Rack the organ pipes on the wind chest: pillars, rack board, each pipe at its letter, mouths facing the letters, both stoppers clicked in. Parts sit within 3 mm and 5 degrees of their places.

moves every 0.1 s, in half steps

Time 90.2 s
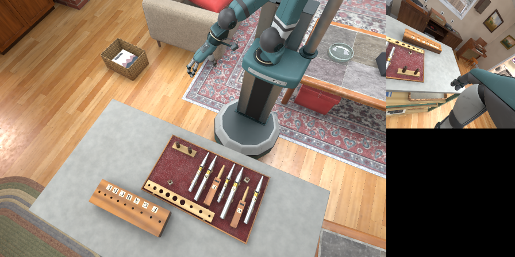C563 R500703425501600500409501459096t515488623i521606624m504606625e604622481

R494502521498500499500
R481500510498498499500
R464500495
R451500483498496499500
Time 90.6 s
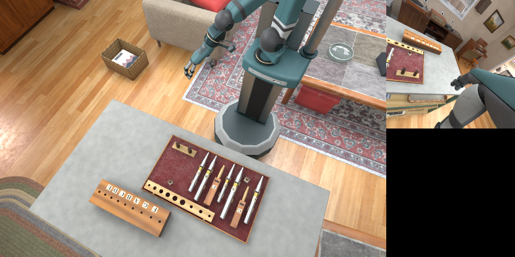C563 R496703422501600500409501458096t515488623i521606624m504606625e600621479

R451500482498496499500
R467500492
R485500507
hold
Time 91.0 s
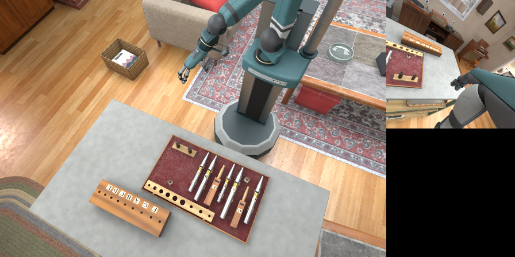C563 R491703418501600500410501457096t515488623i521606624m504606625e592620476

hold
hold
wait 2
R494500521
R493500525
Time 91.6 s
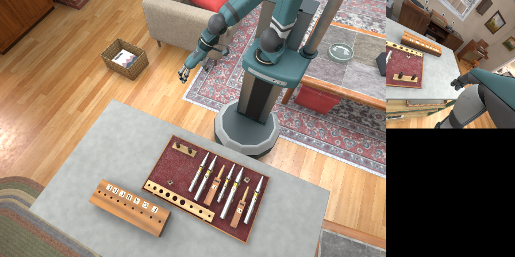C563 R491703418501600500410501457096t515488623i521606624m504606625e592620476

R492502527
R492502527
hold
hold
hold
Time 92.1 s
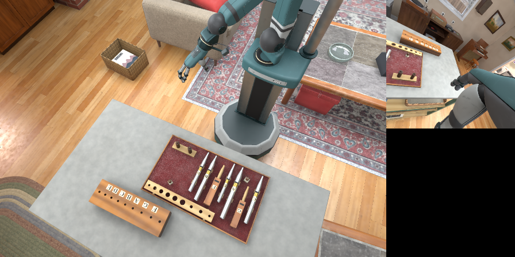C563 R491703419501600500409501458096t515488623i521606624m504606625e593620476

R495496519
R495488519e468484483
R495476519e466472483
R493466519e466460483
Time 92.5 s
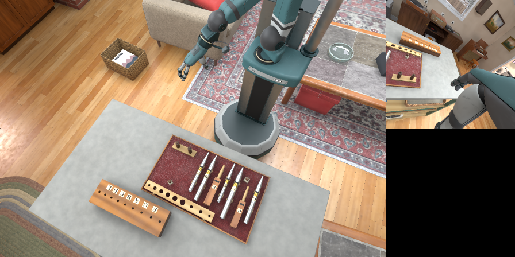C563 R491700419501600500409501458096t515488623i521606624m504606625e593617476

R493458519e468456483
R495448519e470454484
R494448521e470454484
R494452521e468454483
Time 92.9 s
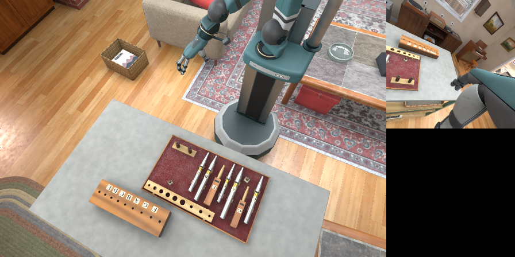C563 R491689419501600500409501458096t515488623i521606624m504606625e593608476

R492456521e466454483
R493456519e466454483
R495460519e464454482
R494460521e466454483
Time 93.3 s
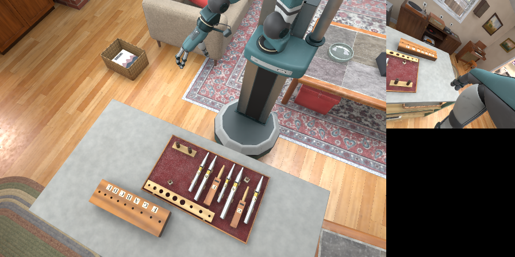C563 R491679419501600500409501458096t515488623i521606624m504606625e593599476

R494458521e466454483
R492456521e466454483
R492458521e464454482
R494460521e464454482
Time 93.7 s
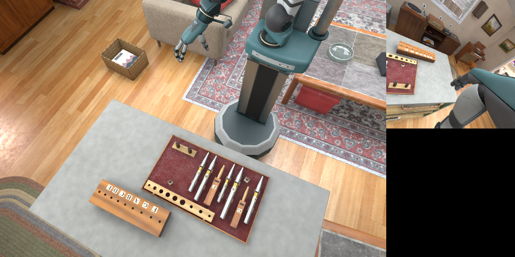C563 R491670419501600500409501458096t515488623i521606624m504606625e593590476

R494458521e466454483
R494456521e464454482
R494456521e464454482
R494460521e462454481
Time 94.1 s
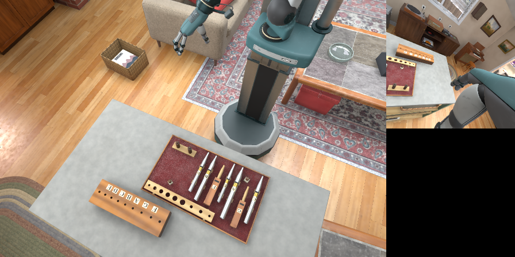C563 R491662419501600500409501458096t515488623i521606624m504606625e594581476

R494462521e462454481
R494466521e460454481
R492476521e458460480
R492488521e460476481
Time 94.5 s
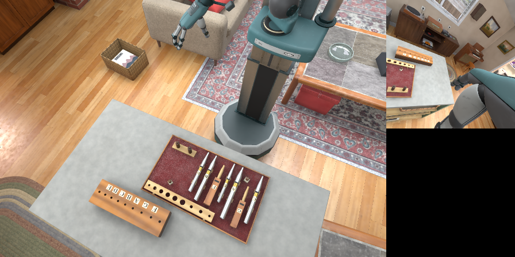C563 R491655419501600500409501458096t515488623i521606624m504606625e593572476

hold
hold
hold
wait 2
B500500497
